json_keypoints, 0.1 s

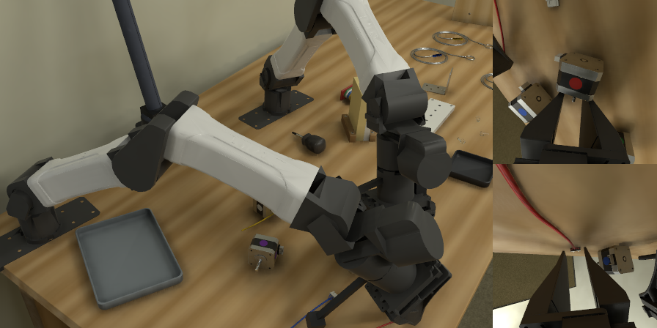R 607 2 14, 34 64 -69, -90 43 -5, 26. L 500 59 22, 24 -9 -97, -88 39 -26, 26. Camera 792 -503 651, -58 55 -60, 69 72 0
{"right": {"points": [566.3, -74.3, 97.6, 627.7, -7.8, 15.5, 586.0, 12.0, 13.4]}, "left": {"points": [470.8, 70.5, 137.5, 479.5, 68.5, 15.7, 519.9, 50.4, 27.5]}}

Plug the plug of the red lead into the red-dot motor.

{"right": {"points": [566.4, -73.8, 97.7, 627.1, -6.1, 16.0, 585.1, 13.1, 13.9]}, "left": {"points": [470.8, 70.4, 137.6, 479.5, 68.2, 15.8, 519.8, 50.2, 27.6]}}
